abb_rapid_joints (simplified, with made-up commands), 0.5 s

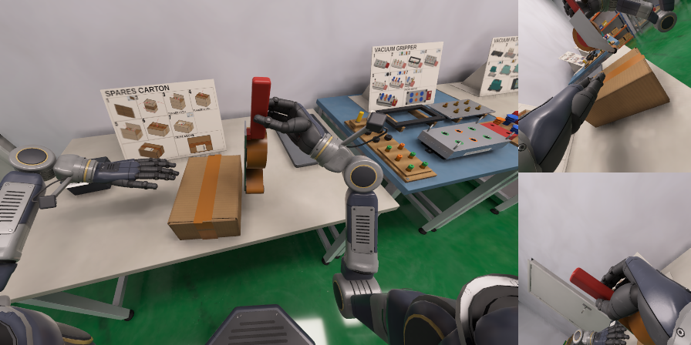R joints 14 25 -14 119 72 -51 56, 461 -24 1126, -1 98 22, 99 -3 16, 17, tips 12 30 124, 20 62 125, 5 61 125, -13 59 120, -28 58 109. L joints 72 64 -65 76 114 -91 -74, 467 306 874, 10 -33 -94, -22 91 -35, 22, tips 56 -104 74, 27 -138 102, 5 -143 112, -18 -145 97, -40 -123 85. Torso joints 459. Base. Head -3 47. Camera 113 -3 1319, 68 -4 -73, -5 -100 0
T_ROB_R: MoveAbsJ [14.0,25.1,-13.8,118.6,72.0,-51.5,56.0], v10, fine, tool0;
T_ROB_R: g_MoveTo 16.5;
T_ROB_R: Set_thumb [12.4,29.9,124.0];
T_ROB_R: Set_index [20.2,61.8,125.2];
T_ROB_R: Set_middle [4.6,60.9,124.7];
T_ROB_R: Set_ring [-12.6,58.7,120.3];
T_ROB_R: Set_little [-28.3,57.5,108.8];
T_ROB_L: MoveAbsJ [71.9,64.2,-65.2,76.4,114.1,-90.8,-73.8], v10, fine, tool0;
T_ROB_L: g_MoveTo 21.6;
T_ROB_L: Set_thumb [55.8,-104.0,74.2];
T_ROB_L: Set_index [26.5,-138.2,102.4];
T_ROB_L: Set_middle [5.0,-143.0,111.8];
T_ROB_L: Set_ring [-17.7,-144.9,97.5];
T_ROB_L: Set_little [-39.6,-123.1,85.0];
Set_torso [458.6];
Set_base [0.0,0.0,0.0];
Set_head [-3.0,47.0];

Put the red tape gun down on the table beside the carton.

T_ROB_R: MoveAbsJ [19.5,21.4,-11.3,106.9,80.6,-58.7,45.3], v300, fine, tool0;
T_ROB_R: g_MoveTo 1.2;
T_ROB_R: Set_thumb [15.4,59.9,112.0];
T_ROB_R: Set_index [20.5,43.8,118.2];
T_ROB_R: Set_middle [4.6,55.9,123.6];
T_ROB_R: Set_ring [-12.3,55.2,118.8];
T_ROB_R: Set_little [-28.7,57.5,109.3];
T_ROB_L: MoveAbsJ [77.8,69.4,-63.5,94.0,108.9,-77.4,-44.9], v150, fine, tool0;
T_ROB_L: g_MoveTo 28.8;
T_ROB_L: Set_thumb [55.8,-104.4,74.3];
T_ROB_L: Set_index [26.5,-143.3,97.1];
T_ROB_L: Set_middle [4.0,-153.0,101.8];
T_ROB_L: Set_ring [-17.6,-145.0,97.3];
